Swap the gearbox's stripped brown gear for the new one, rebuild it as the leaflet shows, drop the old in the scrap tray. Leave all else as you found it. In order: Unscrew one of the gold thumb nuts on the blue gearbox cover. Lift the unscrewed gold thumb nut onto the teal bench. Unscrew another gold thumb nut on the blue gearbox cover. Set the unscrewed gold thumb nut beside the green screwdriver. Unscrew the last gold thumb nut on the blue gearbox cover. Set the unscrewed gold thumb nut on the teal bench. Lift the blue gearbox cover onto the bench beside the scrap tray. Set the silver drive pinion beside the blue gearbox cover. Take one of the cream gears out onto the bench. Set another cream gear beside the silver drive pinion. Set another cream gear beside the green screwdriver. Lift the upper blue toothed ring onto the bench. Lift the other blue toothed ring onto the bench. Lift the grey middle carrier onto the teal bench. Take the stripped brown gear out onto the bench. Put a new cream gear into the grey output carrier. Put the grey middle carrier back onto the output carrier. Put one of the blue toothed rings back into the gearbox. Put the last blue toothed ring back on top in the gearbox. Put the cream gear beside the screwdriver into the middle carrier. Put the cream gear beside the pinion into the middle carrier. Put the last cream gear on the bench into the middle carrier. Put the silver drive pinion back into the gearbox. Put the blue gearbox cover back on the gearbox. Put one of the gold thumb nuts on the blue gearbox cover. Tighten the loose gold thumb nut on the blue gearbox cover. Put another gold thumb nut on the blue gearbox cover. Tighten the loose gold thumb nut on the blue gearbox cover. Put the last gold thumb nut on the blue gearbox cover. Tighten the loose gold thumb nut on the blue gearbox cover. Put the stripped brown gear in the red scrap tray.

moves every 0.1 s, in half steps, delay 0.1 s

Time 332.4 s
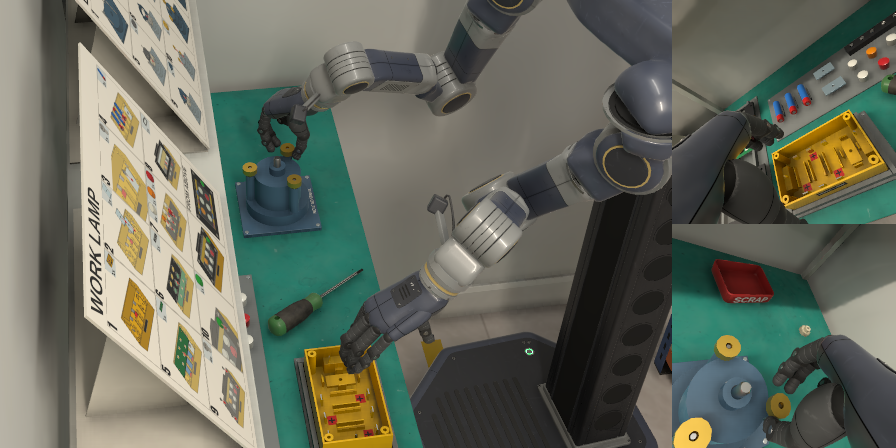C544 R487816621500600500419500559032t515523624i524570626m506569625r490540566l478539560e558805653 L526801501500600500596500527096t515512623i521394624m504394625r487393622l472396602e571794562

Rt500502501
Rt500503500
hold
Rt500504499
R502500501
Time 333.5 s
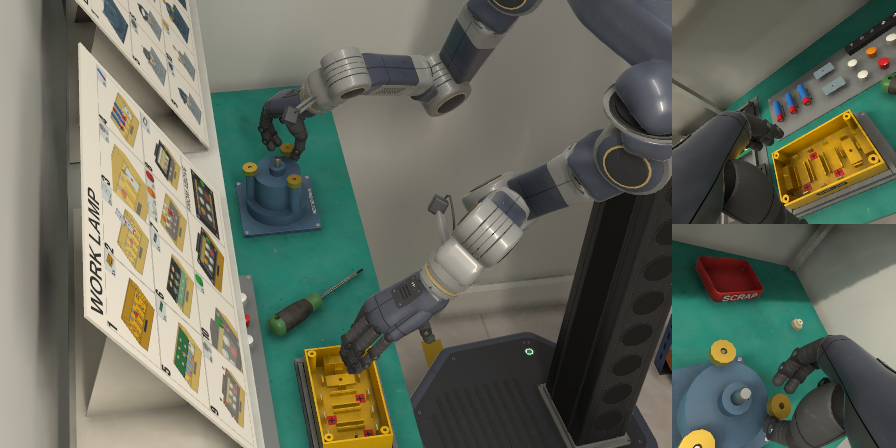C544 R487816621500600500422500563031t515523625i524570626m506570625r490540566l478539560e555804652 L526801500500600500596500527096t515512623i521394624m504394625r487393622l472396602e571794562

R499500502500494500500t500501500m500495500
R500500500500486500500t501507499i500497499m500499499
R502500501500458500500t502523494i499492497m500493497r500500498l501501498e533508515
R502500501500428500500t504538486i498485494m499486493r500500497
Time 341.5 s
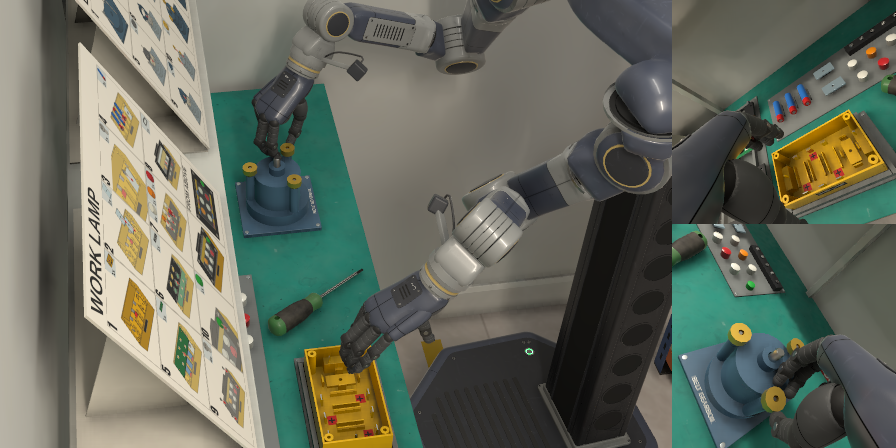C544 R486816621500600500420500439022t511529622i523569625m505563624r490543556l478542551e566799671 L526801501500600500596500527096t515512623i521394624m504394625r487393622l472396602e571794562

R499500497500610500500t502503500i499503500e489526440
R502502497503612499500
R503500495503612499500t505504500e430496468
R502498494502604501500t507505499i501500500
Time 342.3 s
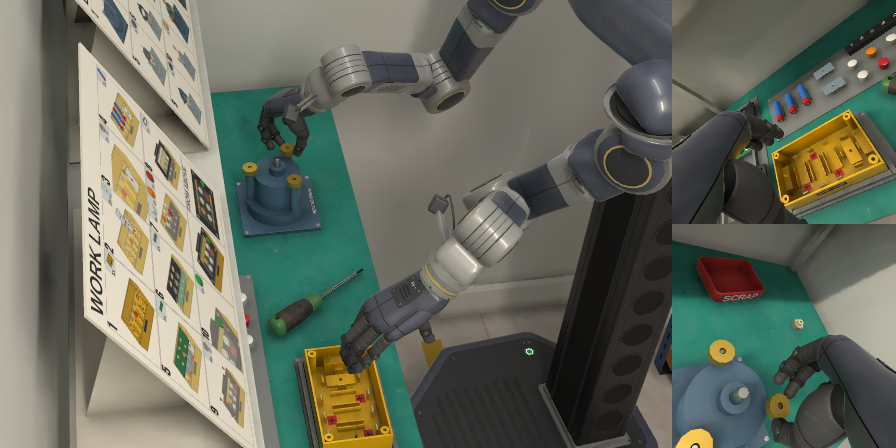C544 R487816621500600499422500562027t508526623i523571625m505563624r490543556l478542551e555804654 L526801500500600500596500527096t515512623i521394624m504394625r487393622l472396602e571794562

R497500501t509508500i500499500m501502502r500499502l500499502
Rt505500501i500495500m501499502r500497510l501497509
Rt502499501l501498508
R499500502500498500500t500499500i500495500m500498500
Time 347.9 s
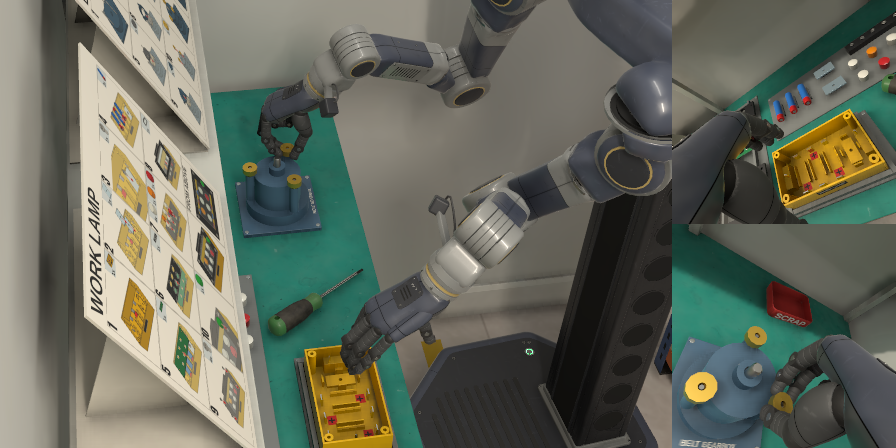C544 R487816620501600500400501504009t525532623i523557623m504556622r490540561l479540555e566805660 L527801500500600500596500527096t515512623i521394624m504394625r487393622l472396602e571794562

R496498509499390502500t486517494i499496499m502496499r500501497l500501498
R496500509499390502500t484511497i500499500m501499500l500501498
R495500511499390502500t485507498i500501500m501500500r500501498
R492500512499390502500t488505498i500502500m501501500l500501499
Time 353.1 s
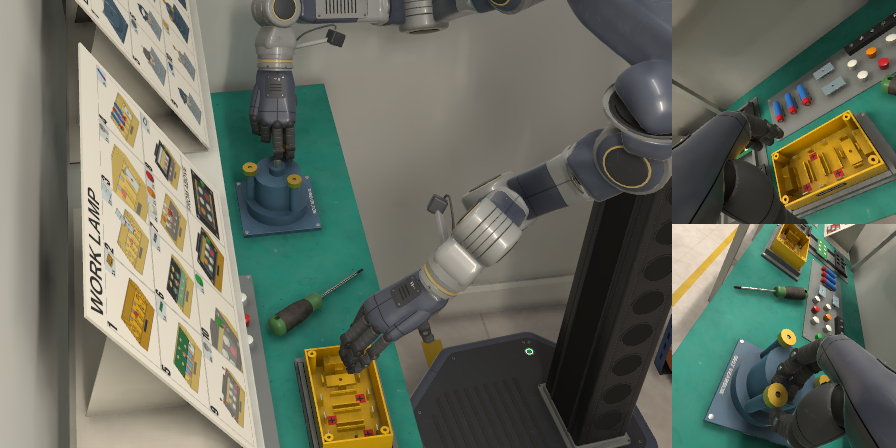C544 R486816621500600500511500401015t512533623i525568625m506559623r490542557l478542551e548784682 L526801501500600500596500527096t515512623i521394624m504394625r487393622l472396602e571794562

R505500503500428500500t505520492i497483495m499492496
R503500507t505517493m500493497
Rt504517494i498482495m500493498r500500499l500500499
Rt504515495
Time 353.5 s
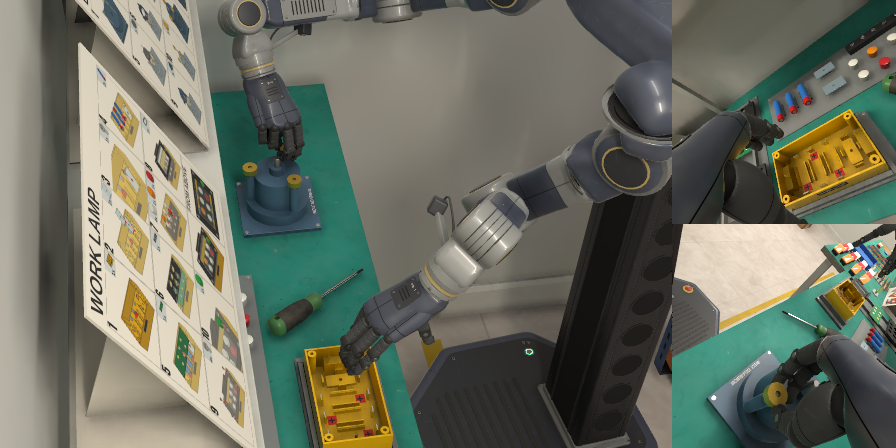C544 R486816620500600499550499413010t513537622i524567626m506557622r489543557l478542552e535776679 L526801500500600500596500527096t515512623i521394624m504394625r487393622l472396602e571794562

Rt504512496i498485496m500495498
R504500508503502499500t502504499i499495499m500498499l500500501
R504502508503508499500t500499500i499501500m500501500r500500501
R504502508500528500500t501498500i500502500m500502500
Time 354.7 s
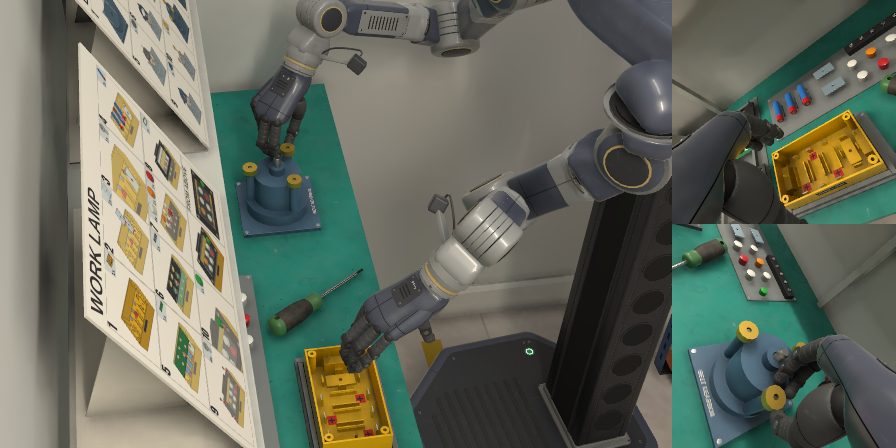C544 R486816621500600500429500430021t511531622i523572625m506562623r490543557l477542552e562793679 L526801501500600500596500527096t515512623i521394624m504394625r487393622l472396602e571794562

R502502497500612500500i500503500
R503500495503610499500t503502500
R502502494503610499500t504503499e458516443
R502500494502610501500t506503499i500498500
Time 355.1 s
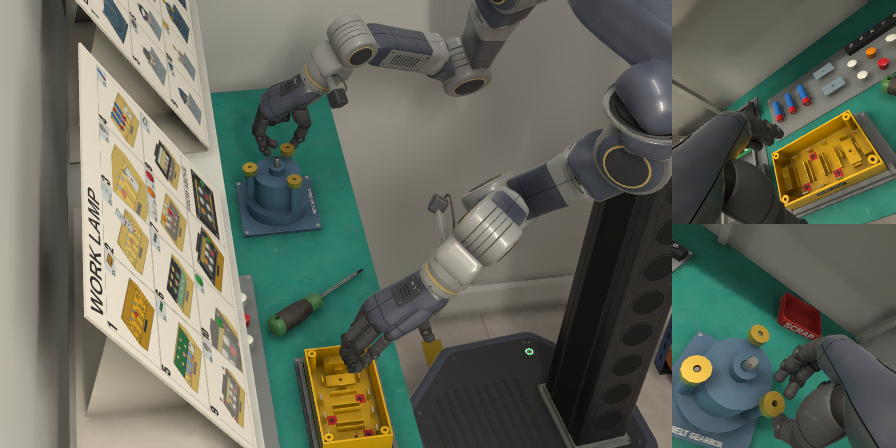C544 R486816622501600500400501505024t507529622i523575625m506562623r490543557l477542552e566803665 L526801501500600500596500527096t515512623i521394624m504394625r487393622l472396602e571794562

R502498494502606501500t509505499i500496500
R501498491502570501500t510506499e437488472
R498498492502528501500t512508499
Rt512510499
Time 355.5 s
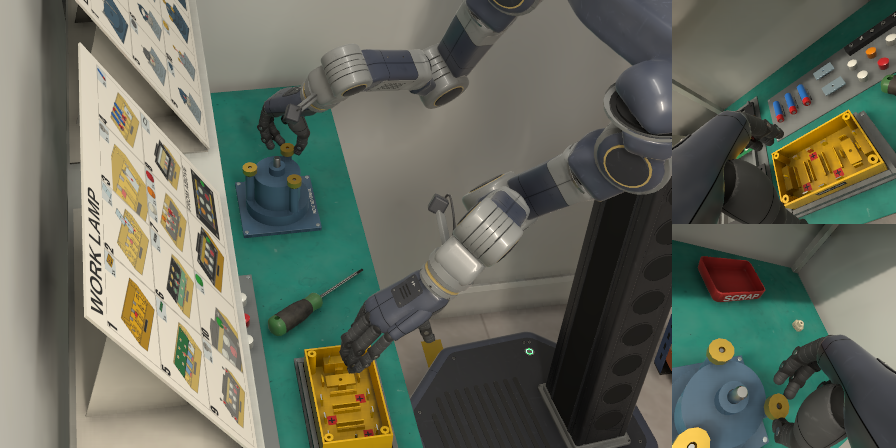C544 R487816621500600500422500562026t507526622i523571625m506562623r490543557l477542552e554803656 L526801501500600500596500527096t515512623i521394624m504394625r487393622l472396602e571794562

Rt511512498
Rt509514497
Rt504500501i500495500m501500502r500497509l501497508
R496500502500498500500t500498501
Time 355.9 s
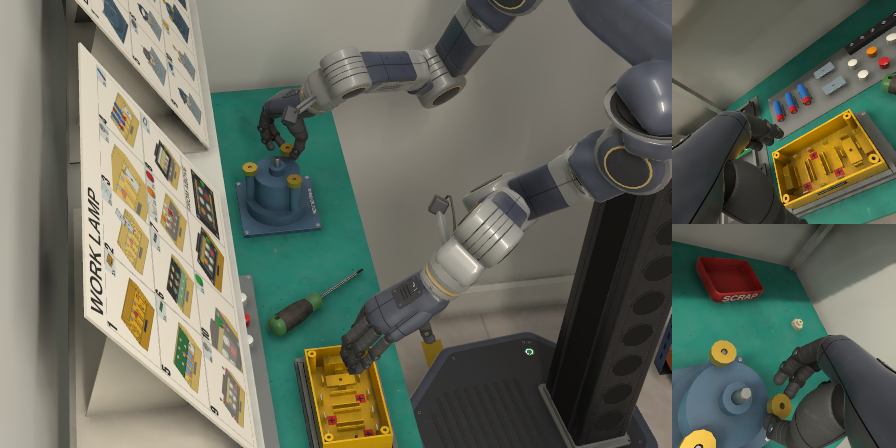C544 R487816620500600500422500563026t516525623i523571625m506562623r490543557l477542552e553802656 L527801500500600500596500527096t515512623i521394624m504394625r487393622l472396602e571794562

R498500503500496500500t498498501i500495500
R501500503500494500500t498500500i500495500m500500501r500500502l501500502
R502502501500482500500t499512498i500496499m499497499r500501500l501501499
R504502501500458500500t500528492i499489496m499490495r500501498l501501498
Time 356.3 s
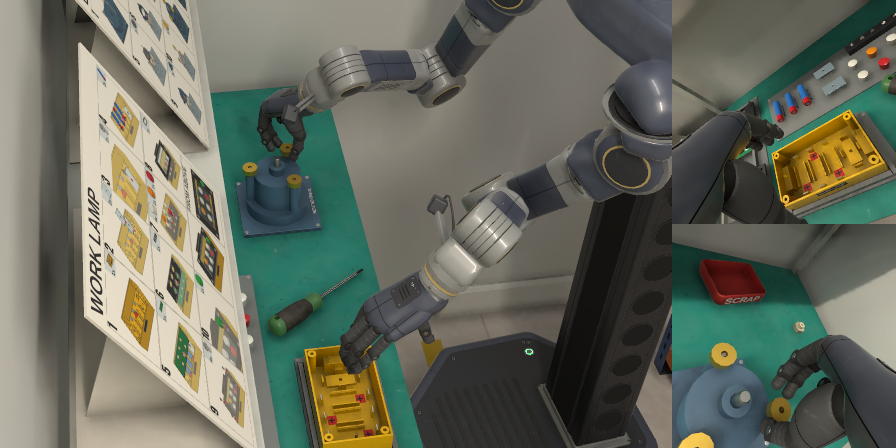C544 R486816621500600500421500561028t517521625i523565625m507563625r490540566l478539560e553802656 L526801500500600500596500527096t515512623i521394624m504394625r487393622l472396602e571794562

R503502502501432498500t503543482i498483493m499482491r500500497l501500497e552508527
R499500504500410500500t503545478i498483493m499483491r500500497l501500497
R497498508499394502500t500542479m499482491r500500497e553492550
R497498508501390503500t496537482r500500497l500500498e532476564
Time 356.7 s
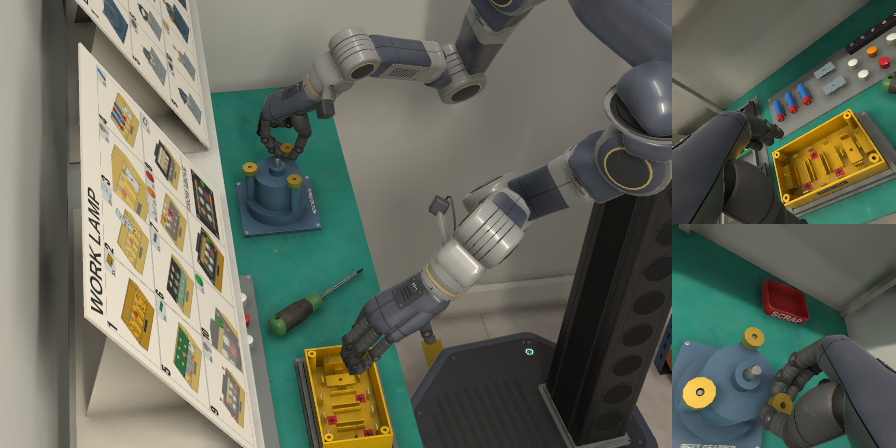C544 R487816620501600499400501508008t526533622i523555622m504557622r490540563l479539556e563804661 L527801500500600500596500527096t515512623i521394624m504394625r487393622l472396602e571794562

R498498511501390503500t489528487i498491496m501488494r500500497l500500498
R499498512500390500500t489512495i498495498m501493497l500500498
R506498509498388499500t488499502i499493499m501497500r500501497l500501498
R507498512499388502500t487491506i500498501m501507503l500501498
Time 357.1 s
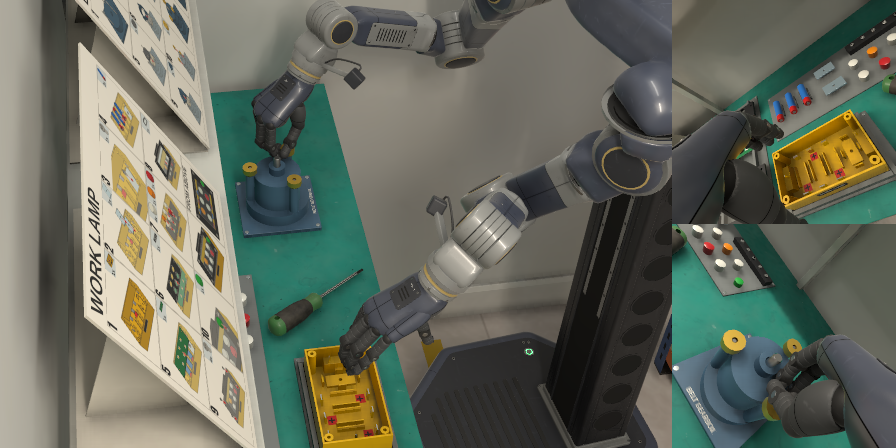C544 R486816619501600501427501432000t530554614i522557623m505549620r490540560l479540554e564796675 L526801500500600500596500527096t515512623i521394624m504394625r487393622l472396602e571794562

R504498512499388502500t486487507i500496500m501502502r500501497l500501498
R502500516500388500500t486485508i500496500m500501503r500501498l500501498
R498500518500390500500t485484508i500496500m500499502
R499500519500388500500t485481509r500501500l500501500e403438486
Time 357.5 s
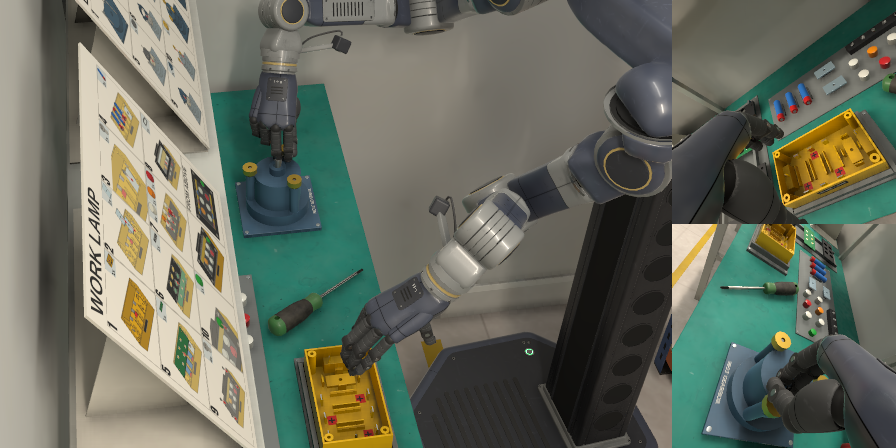C544 R487816619500600499500499400000t531557615i523560625m505549622r490541557l478541551e550785682 L527801500500600500596500527096t515512623i521394624m504394625r487393622l472396602e571794562

R497500519502408501500m501502501r500501502l501500502e418446482
R492502519502452501500i501495499r500500503l501499503e456468487
R487502516t484482507i500496499r500499503l501499503
Rt485483507m500495499r500499503l500499503
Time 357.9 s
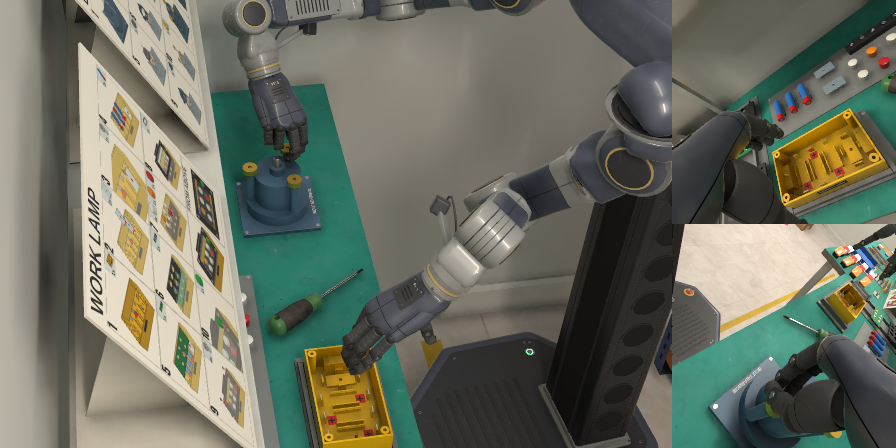C544 R489815620501600499551499414000t530552618i524559626m507559626r490542559l479541553e535775680 L527801500500600500596500527096t515512623i521394624m504394625r487393622l472396602e571794562

Rr500499503
Rt489482506i500498499m499494498
R485506512501506503500t489479507i500503500m499500498r500500502l500500502
R485506512501522503500t489474507i500508500m500507498r500500502l501499503
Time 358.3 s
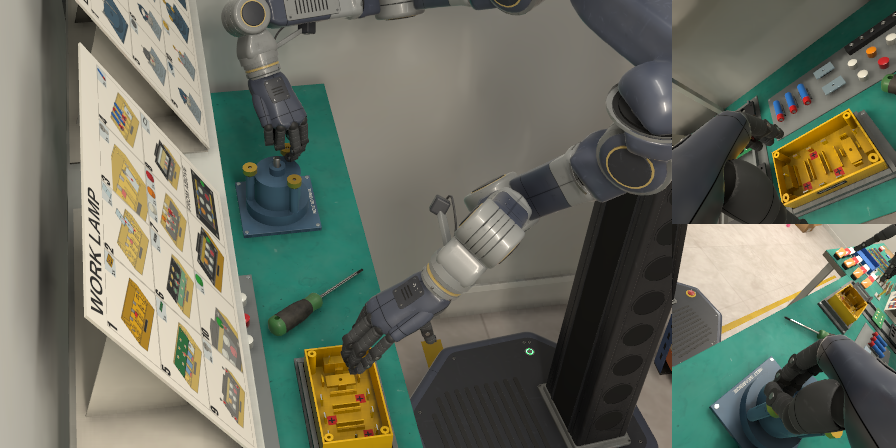C544 R489815620501600499551499414000t530552618i524559626m507560627r490541562l478540556e535775679 L527801500500600500596500527096t515512623i521394624m504394625r487393622l472396602e571794563

R484504509502546501500t489472507i500510500m500509498
R486506507502570501500t486469507i500508500m500507499r500500502l500499502
R494504501502590501500t484482502i499504499m500504499r500500502e577544518
R496502499502606504500t493496500l500500501
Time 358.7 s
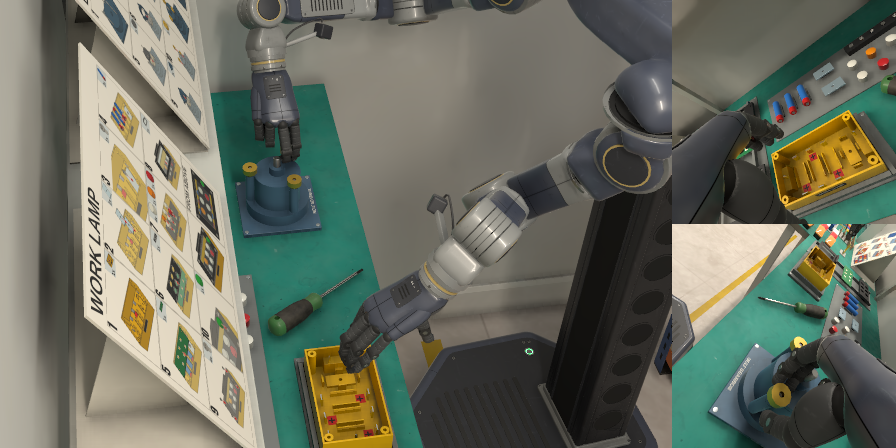C544 R487816621501600500514500401031t519524625i524570626m509570625r490541565l479539559e542780682 L526801501500600500596500527096t515512623i521394624m504394625r487393622l472396602e571794563

R492504497502614501500t498502499m497501500
R497504493501614498500t502505500m498503501
R501500496502612501500e563550467
R502500497502610501500m499500501
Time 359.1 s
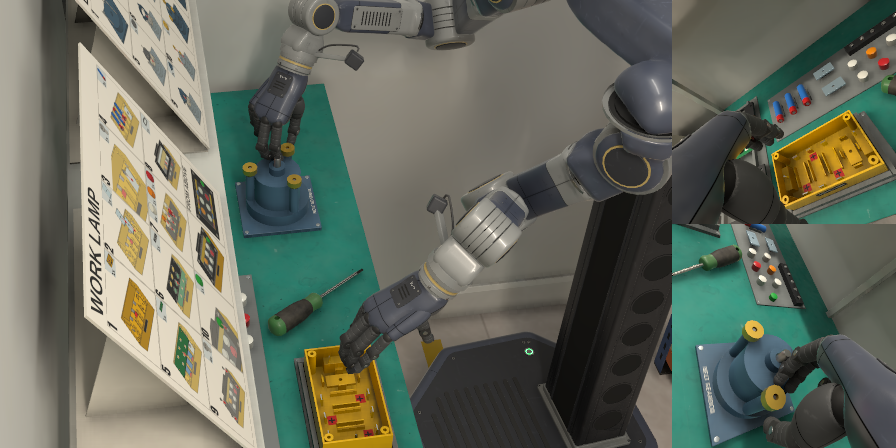C544 R486816621501600500444500417032t514523624i523569625m506570624r490541566l479539560e560791681 L526801501500600500596500527096t515512623i521394624m504394625r487393622l472396602e571794562

R503500499502610501500i501501501m500500501
R501500498502612501500
R501500498502612501500m501499500
R502500497501610498500e447512443
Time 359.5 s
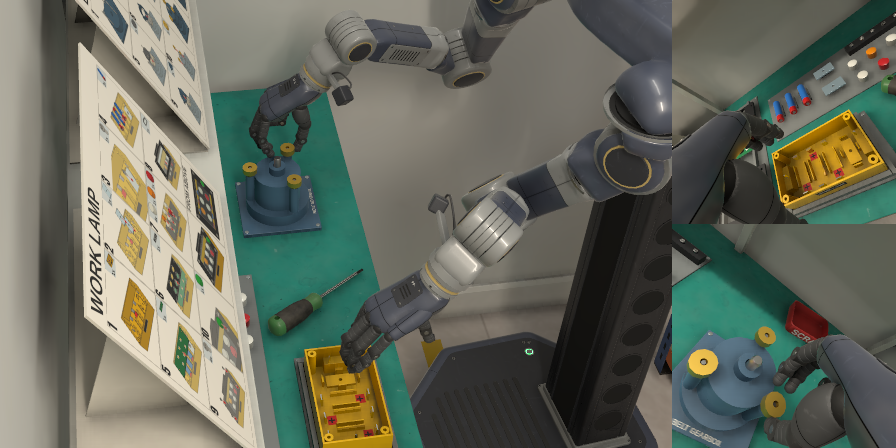C544 R486816621500600499400500495032t513523625i524569625m506570626r490541566l479539560e566801668 L526801501500600500596500527096t515512623i521394624m504394625r487393622l472396602e571794562

R502500497501610498500t503502499
R501498496502590501500t504503499i500499500
R501498496503548502500t504505499
Rt505505499
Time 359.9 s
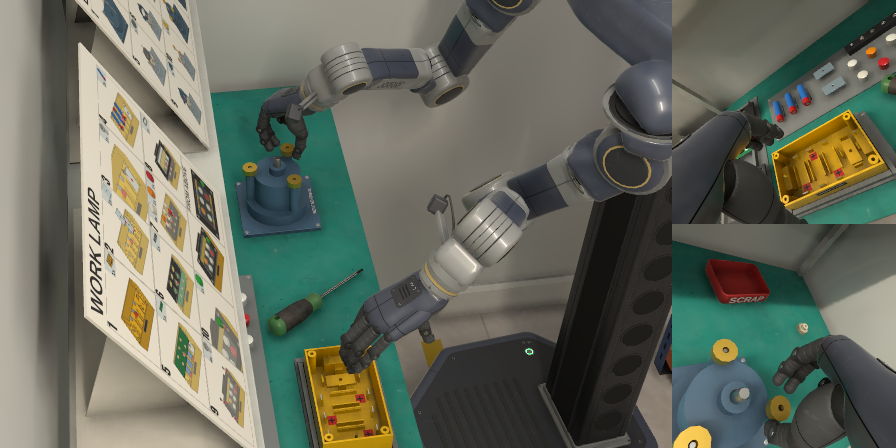C544 R486816621500600499421500561034t513521624i524570625m507570625r490541566l479539560e555803657 L526801500500600500596500527096t515512623i521394624m504394625r487393622l472396602e571794562

Rt504506499
hold
Rt502502500i500495500m500495500
Rt500501500
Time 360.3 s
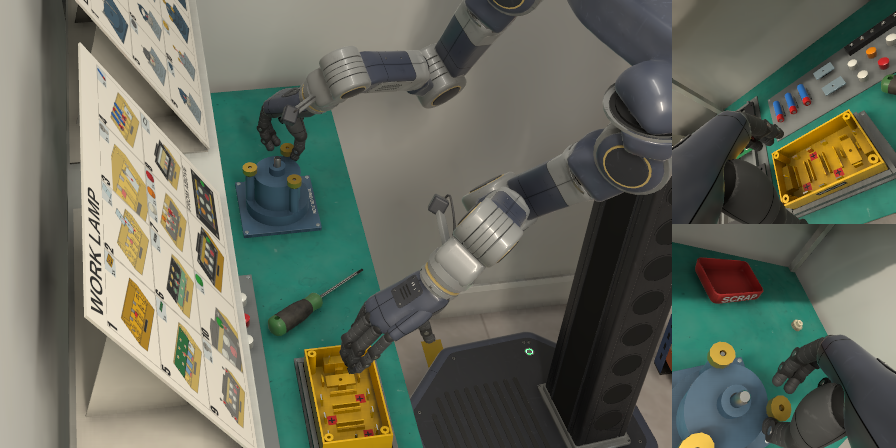C544 R486816621500600500422500563033t515522624i524569625m507570625r490541566l479539560e553802656 L527801501500600500596500527096t515512623i521394624m504394625r487393622l472396602e571794562

R500498500500498500500i500494500m500495500
R502500501500494500500t500507499i499498499m500499499
R503500499500490500500t502522494i498492497m499493496r500500498l500500498e503498509
R503498499500476500500t504538486i497486494m499486493r500500497l501500497
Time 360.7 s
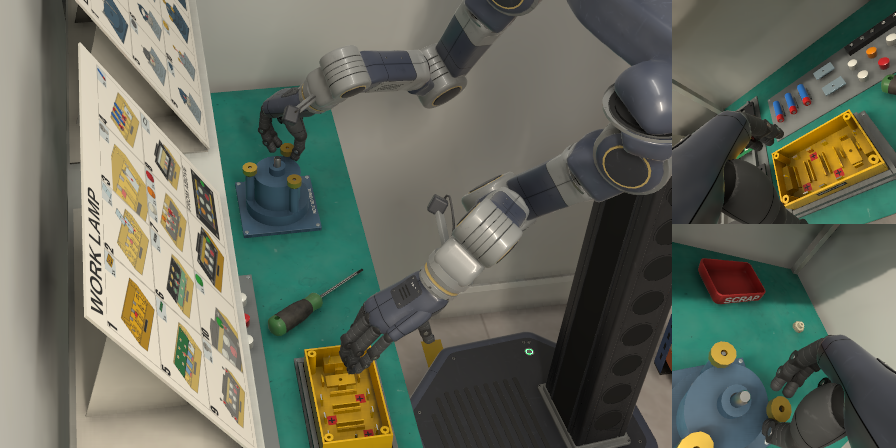C544 R486816621500600500420500560027t515522624i524563625m507564625r490541566l479539560e553803656 L526801500500600500596500527096t515512623i521394624m504394625r487393622l472396602e571794562

R501498503500458500500t506546478i497481492m499481491
R497498505500430500500m499485493r500500497l501501497e549504530
R496498507500404500500t504543478i498484493m499484492r500500497
R497498505499392502500t501542479m499486493l500500498e549486556
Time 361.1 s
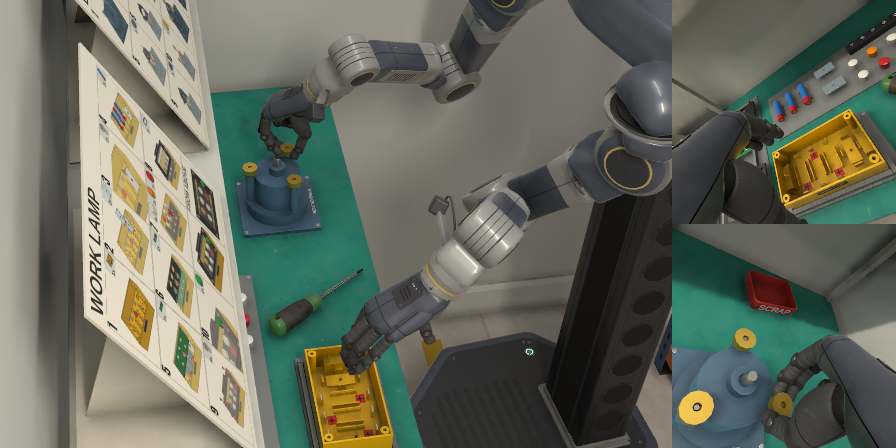C544 R487816620501600500405501532014t519528623i521557623m506557622r490541563l479539557e560803660 L527801500500600500596500527096t515512623i521394624m504394625r487393622l472396602e571794562

R497496505499390502500t496537483i500486495m500490496r500500497l500500498
R498498506499390502500t491531487i501488496m501494498l500500498
R497498508499390502500t488525491i501491497m501497499r499501497l500501498
R497498508499390502500t485518494i500494498m501499499l500501498
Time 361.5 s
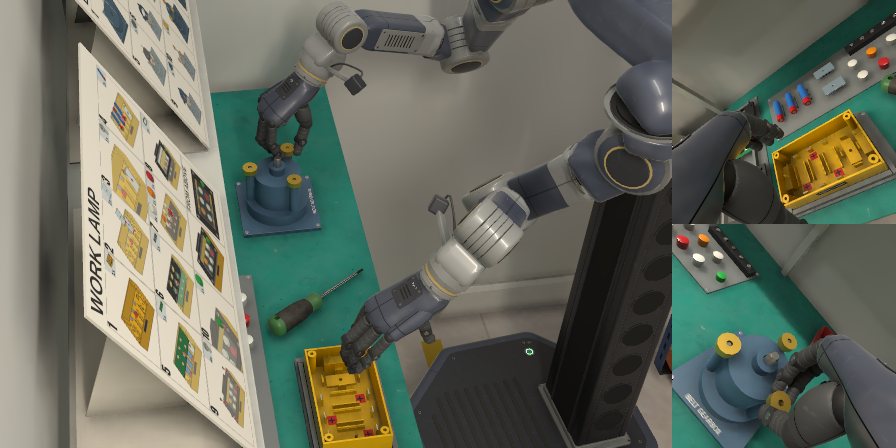C544 R487816620501600500417501445012t524530623i523559624m505556623r491541559l479540553e566798674 L527801500500600500596500527096t515512623i521394624m504394625r487393622l472396602e571794562

R496500509499388502500t486511496i500497499m500500499r500501498
R493500510499388502500t489507498i500499500m501500500r500501498l500501498
R492500509499390502500t493504499i500499500m501499500
R495500504500390500500t496508498i498491497m500496499r499501499
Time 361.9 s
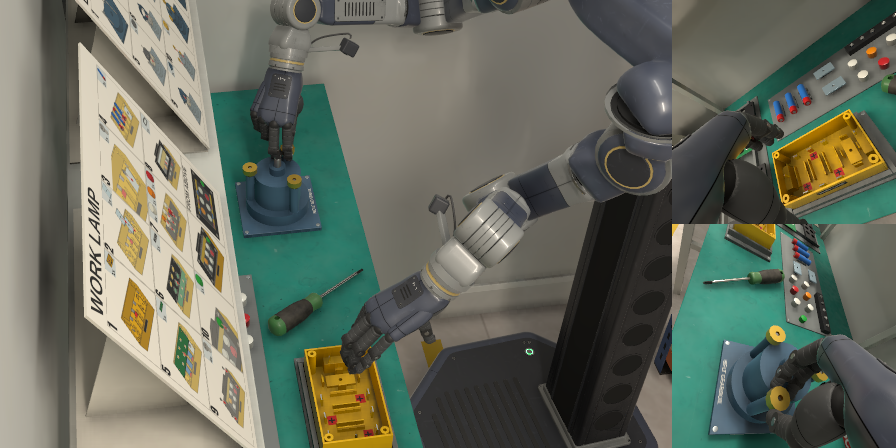C544 R487816621500600500485500401015t512532623i525564625m506560624r490542556l478541551e554786684 L527801500500600500596500527096t515512623i521394624m504394625r487393622l472396602e571794562

R501500503500396500500t502510497i497484495m500495498e408444482
R503500502500434500500t505511496i497487496r500501500
R503500507500474500500t505509497m500498499
Rt505508498
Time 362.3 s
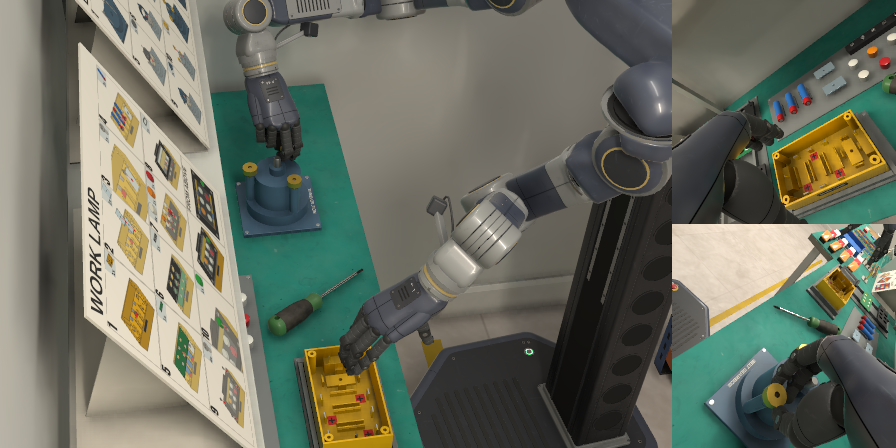C544 R486816620500600499542499409010t512536622i524566626m506557623r490543556l478541551e537776681 L526801500500600500596500527096t515512623i521394624m504394625r487393622l472396602e571794562

R504500508t504507498m500499499
R504500508503500499500t503505498i499490497
R504500508503504499500t501502499i500497499m500499499
R504500508502510501500t500499500i500501500m500501500
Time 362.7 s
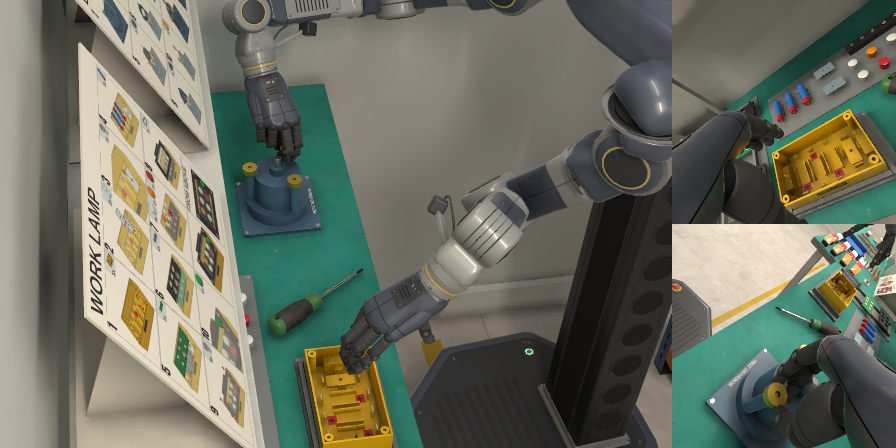C544 R486816620500600499543499410011t512537622i524567626m506558623r490543556l478541551e536775681 L526801500500600500596500527096t515512623i521394624m504394625r487393622l472396602e571794562

R506500506502524501500t500498500i500502500m500502500
R504500505501540498500t501496500i500502500m500503500
R503502502501570498500t501496500i500503500m500503500e558530517
R504502501502596501500
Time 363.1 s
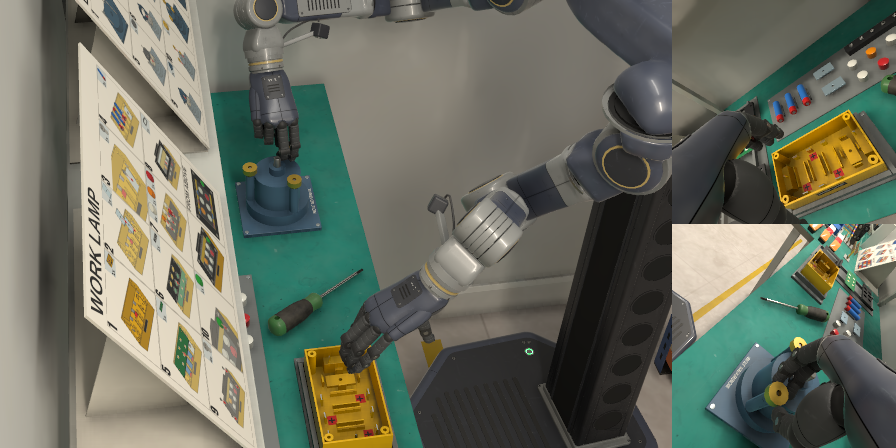C544 R486816621500600500520500402017t512534621i524570626m506562623r490543556l478541551e541778682 L526801501500600500596500527096t515512623i521394624m504394625r487393622l472396602e571794562

R503502499502608501500i499502500
R502502497500612500500
R501502496500612500500
R499502497502612501500
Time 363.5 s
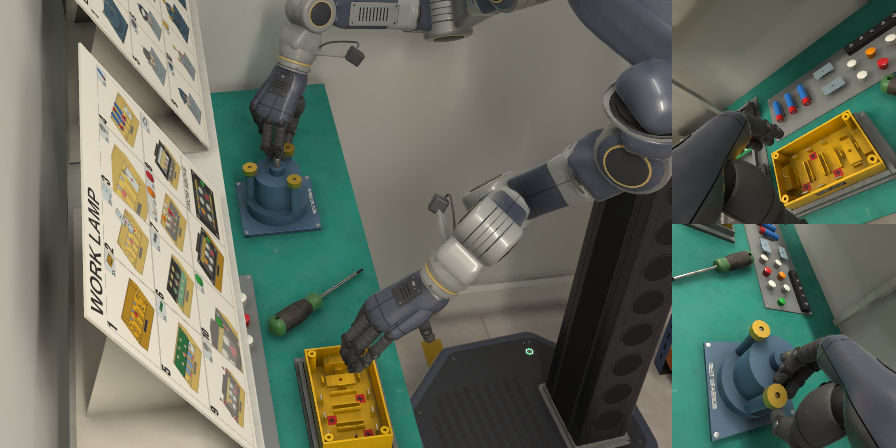C544 R487816621500600500443500418020t512532622i523571625m506563623r490543556l478541551e559789683 L526801501500600500596500527096t515512623i521394624m504394625r487393622l472396602e571794562

R499500497502610501500
R499500497500610500500i500503500e505544434
R501500496500612500500t502502500
R503500495503612499500i500502500e454522436
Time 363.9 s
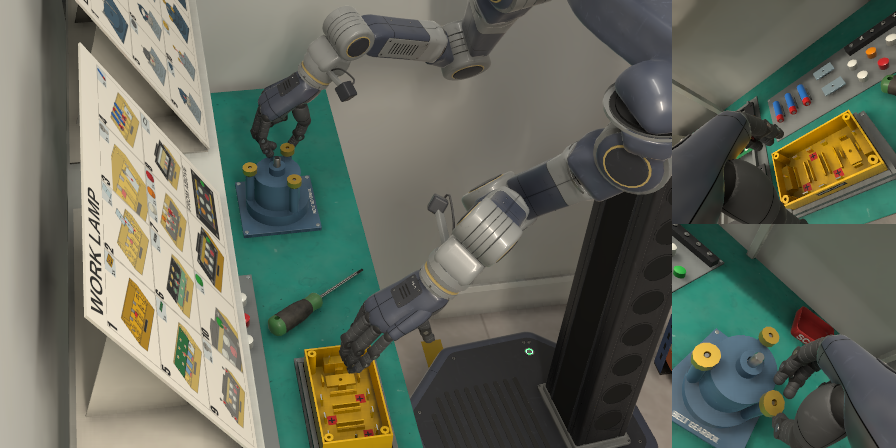C544 R486816622500600499401500487023t508530622i523572625m506563623r490543556l478541551e566799671 L526801501500600500596500527096t515512623i521394624m504394625r487393622l472396602e571794562

R504500493503610499500t505503501i500498501
R503500492502604501500t507504500i500497500e421496450
R501498491502566501500t509506500
R498498492502524501500t511507500
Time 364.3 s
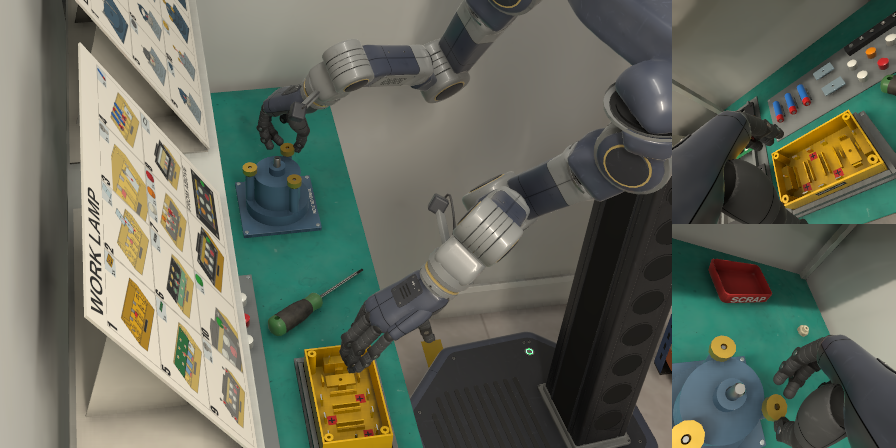C544 R487816622500600500419500559025t505527622i523571626m506563623r490543556l478541551e555802659 L526801501500600500596500527096t515512623i521394624m504394625r487393622l472396602e571794562

Rt512508499
Rt512510498
Rt511509499m500503502r500499502l500499502
Rt506501501i501495500m500499502r500497510l501498509
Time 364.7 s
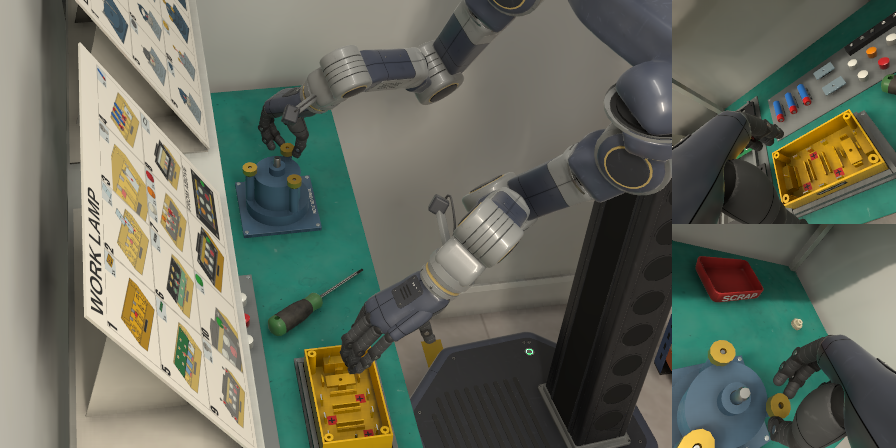C544 R487816621500600500422500563026t511525623i523570625m506563623r490543556l478541551e552802657 L527801500500600500596500527096t515512623i521394624m504394625r487393622l472396602e571794562

R496500502500498500500t502499501
R498500503500494500500i500495500r500499507
R501500503500490500500t499503500i499500500m501500500l500500502
R502502501500462500500t501517496i499495498m500495497r500501499l500500499
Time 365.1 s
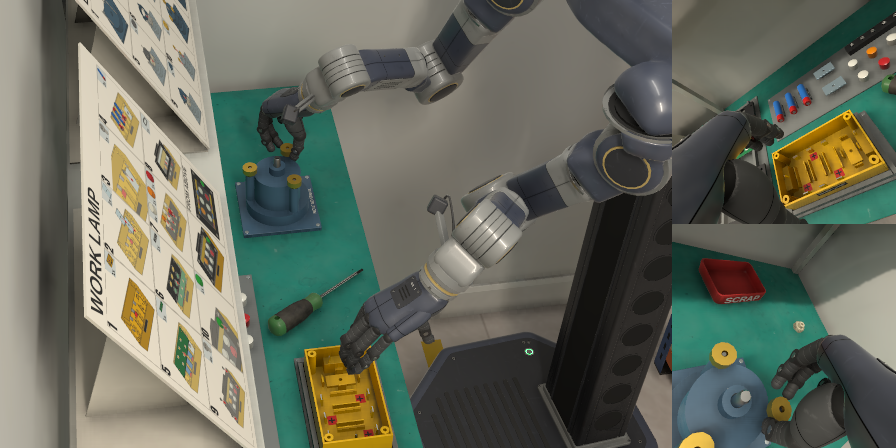C544 R486816621500600500420500560027t516522625i524565625m506562625r490540566l479539559e552802657 L526801500500600500596500527096t515512623i521394624m504394625r487393622l472396602e571794562

R502502501500422500500t502533489i498487496m499487494r500500497l500500497e561506535
R502500504500398500500t504547478i498480492m499481490
R500498507501390503500t503546477i498482493m499484492r500500497l501500497e556486561
R497498508501388503500t499541479i498486494m498483491r500500497
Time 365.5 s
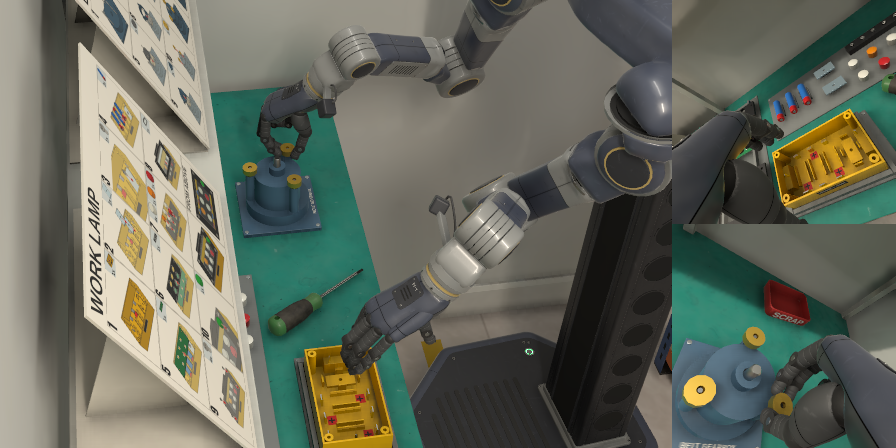C544 R487816620501600500400501506013t522529624i523557623m508558623r490540563l479539557e562803663 L527801500500600500596500527096t515512623i521394624m504394625r487393622l472396602e571794562

R497498508499390502500t496537483i497489496m497485493l501501498
R497498508499390502500t491529488i498491497m498489496r500500497l500500498
R498498506499388502500t487523492i499494498m497493497l500500498
R496498509499390502500t485514496i500497499m500496499r500501497l500500498
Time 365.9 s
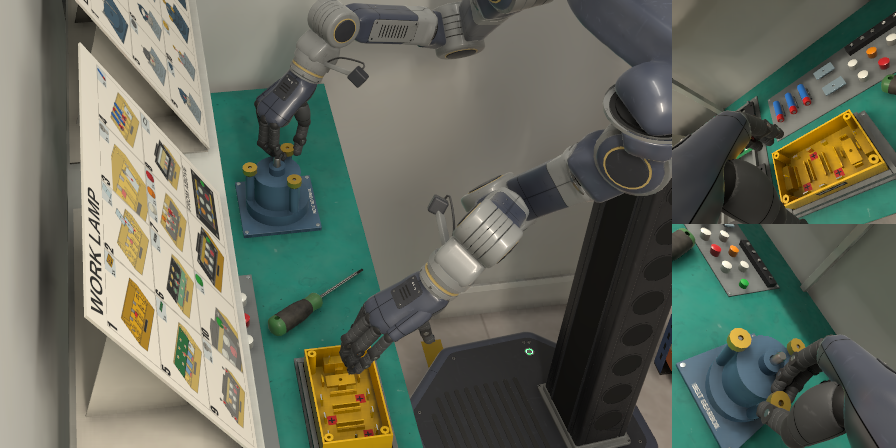C544 R487816620501600500422501438010t527532623i523558624m506556623r490540560l479540555e564794679 L526801500500600500596500527096t515512623i521394624m504394625r487393622l472396602e571794562

R495498511499390502500t483508497i500499499m500498499l500501498
R493500510499390502500t486506498i499500500m500498499r500501498l500501498
R492500509500388500500t488503499i499499500m500498499r499501498
R495502504500388500500t493502499l500501499e397440477
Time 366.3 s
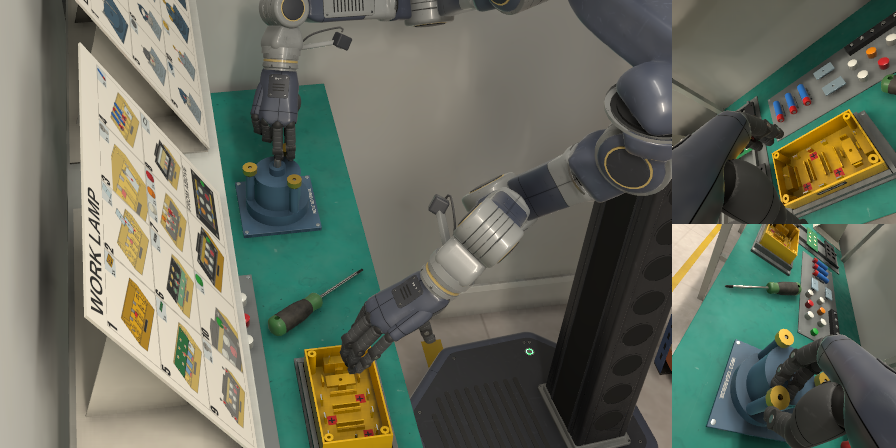C544 R487816621500600500502500400016t515532623i525566625m506560624r491541557l479541552e550782685 L526801501500600500596500527096t515512623i521394624m504394625r487393622l472396602e571794562

R501500503500388500500t501505499i498488497m500495498r499502500
R504500505500416500500t505511497i498488497m500495498r500501500
R503500507502460501500t505512496m500494497r500501500
Rt504511496
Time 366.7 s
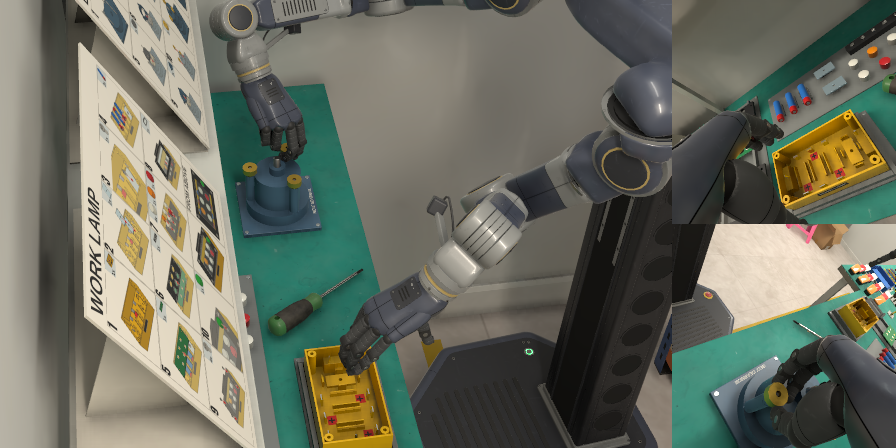C544 R486816620500600499564499423012t513536622i524567626m506557624r490543557l478541551e531772678 L526801500500600500596500527096t515512623i521394624m504394625r487393622l472396602e571795562

R503500509i499486497m500494498
Rt502509498i499487497m500495499
R504500508501504498500t501504499i499494499m500498499
R503500509501510498500t501500500i499500500m500500499
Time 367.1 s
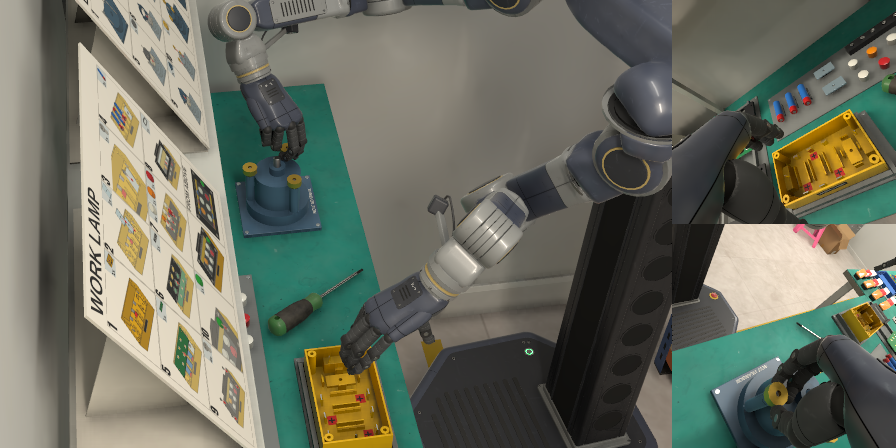C544 R486816620499600499566500424011t513536622i524568626m506557624r490543556l478541551e530771678 L526801500500600500596500527096t515512623i521394624m504394625r487393622l472396602e571795562

R503502509503538499500t501499500i499502500m500502500e528512519
R504502508503578499500t501497500i500503500m500502500e563530535
R504500505502602501500t500496500i500503499m500502499e588546534
R502500501501610503500t500496500i499504500m500501499
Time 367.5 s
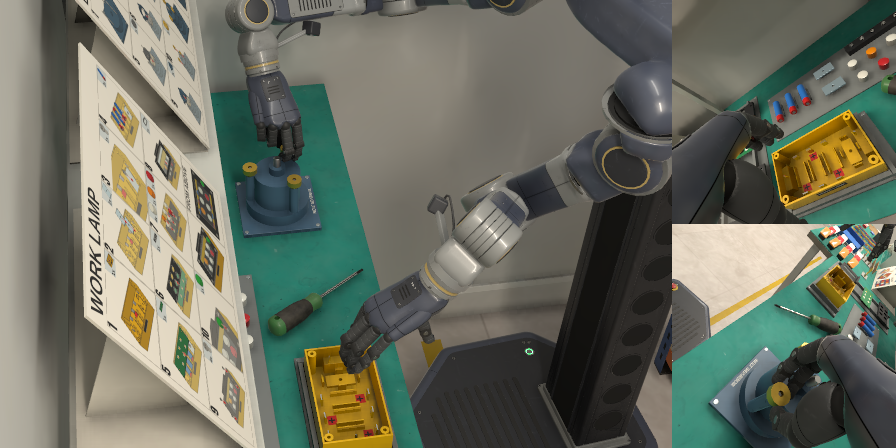C544 R487816621501600500530500405018t513534623i526570626m506563625r490543556l478541551e537775682 L526801501500600500596500527096t515512623i521394624m504394625r487393622l472396602e571794562

R494502498499614502500i498505500m500498498e592550510
R495504497500612500500i499502500
R501502496501610498500i499500500
R502502497500612500500
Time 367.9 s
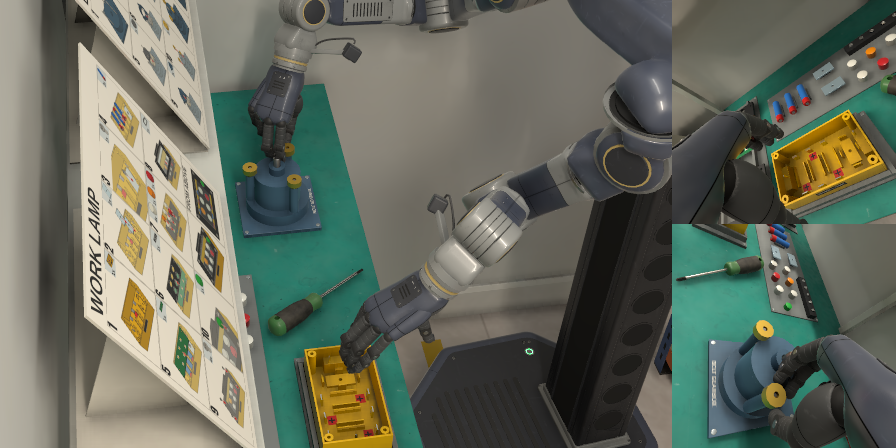C544 R486816621500600500450500413021t513531623i524571625m506563623r490543556l478541551e557785685 L526801501500600500596500527096t515512623i521394624m504394625r487393622l472396602e571794563

R501502498502612501500
R502500497502610501500i500502501
R503500495502610501500t503501500i500503501
R502500494503612499500t505502500e464534428
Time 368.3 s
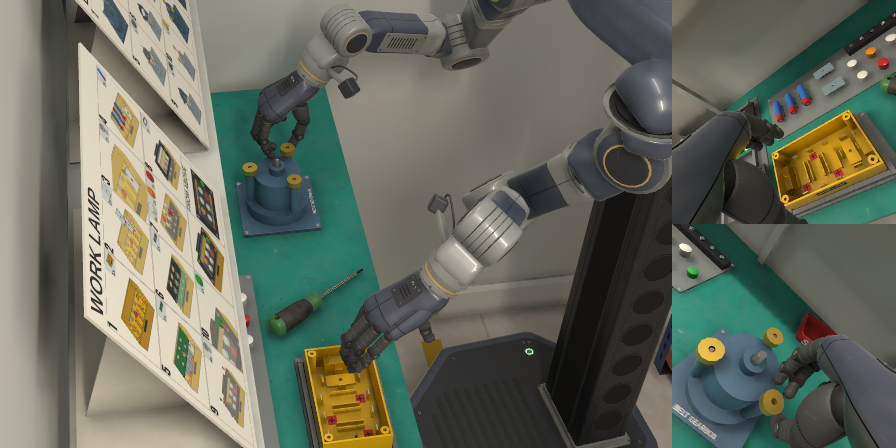C544 R486816622500600499402500478024t509528623i523572626m506563623r490543556l478541551e566797675 L526801501500600500596500527096t515512623i521394624m504394625r487393622l472396602e571794562

R502502494501612498500t506504500i500501500
R503500492500610500500t508505499i500498499e420502440
R501500491502582501500t510507499
R499498494503538502500t511509499
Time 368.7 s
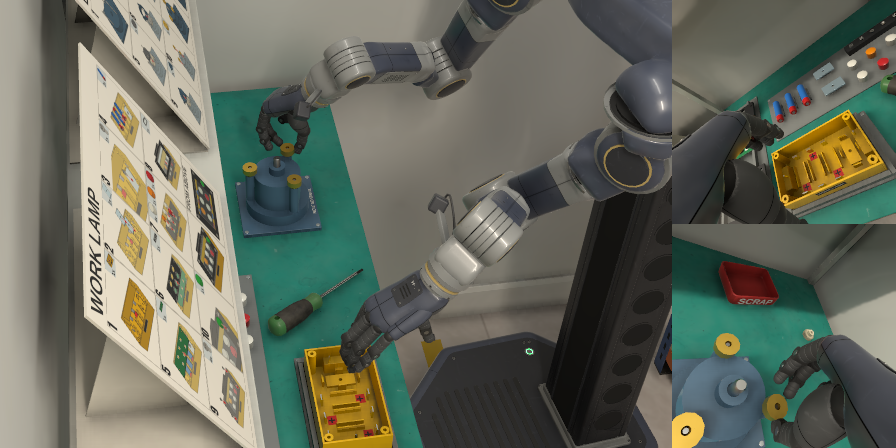C544 R487816622501600499413501549027t507526623i523573626m506563623r490543556l478541551e556802661 L526801501500600500596500527096t515512623i521394624m504394625r487393622l472396602e571794562

Rt511511498
Rt509513497
Rt506514497
Rt502502500i500495500m500500502r500498510l501498509
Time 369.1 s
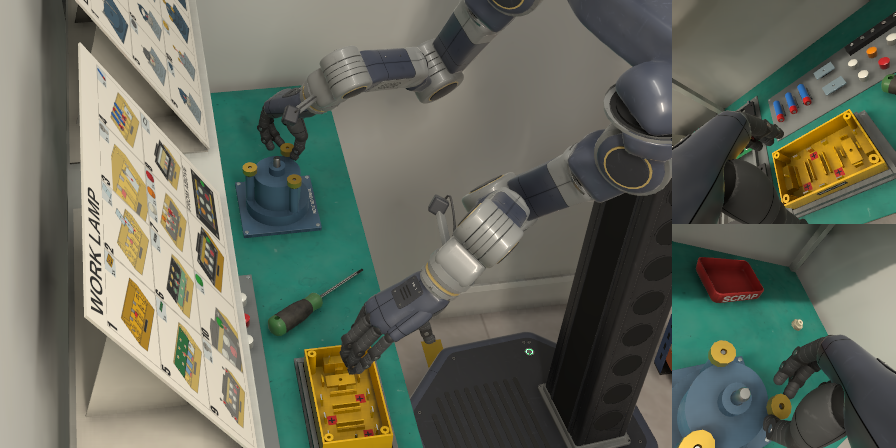C544 R487816621500600500422500563027t516525624i523571625m506563623r490543556l478541551e552801658 L527801500500600500596500527096t515512623i521394624m504394625r487393622l472396602e571794562

Rt499499501
R496500502500496500500t498499501i500495500r500498508
R500500500500492500500i500495500
R503500499501472498500t500511498i500497499m500497499l500500499
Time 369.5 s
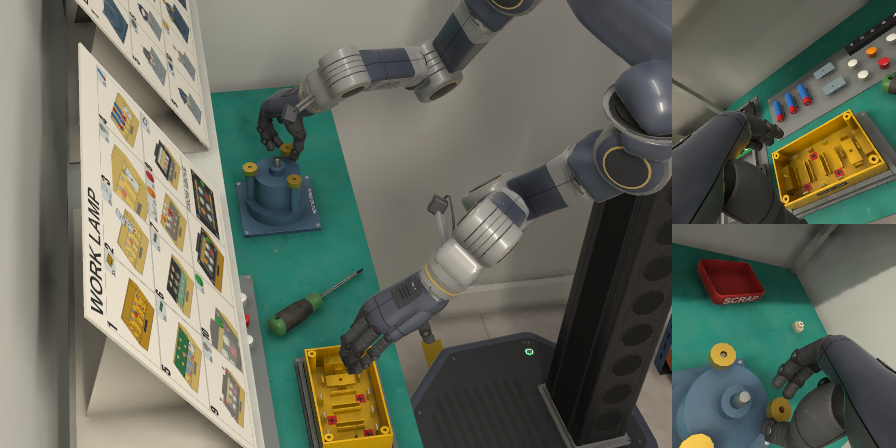C544 R486816621500600500421500561029t516521625i523566625m506563625r490540566l479539560e552801658 L526801500500600500596500527096t515512623i521394624m504394625r487393622l472396602e571794562

R503500502501434498500t501527492i499490496m500490495r500500497l500500497e549504535
R503500502500404500500t503542483i498484493m499482491
R501498506499392502500t503546477i498482492m499482490r500500497l501500497e562488563
R497498505499388502500i498487495r500500497l501500498
